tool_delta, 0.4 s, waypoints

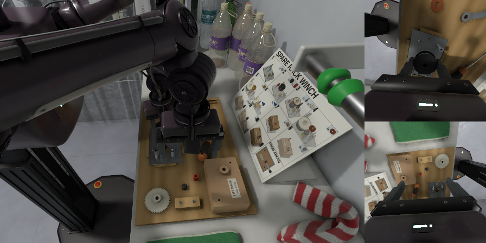R 16 392 273, 0 100 0, -100 0 -8, 110. L -67 537 486, 0 100 -1, 96 1 27, 56. Base. Camera 626, 0 72 69, 100 0 0

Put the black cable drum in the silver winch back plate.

R500500500 L501501510499500500490 B500500500
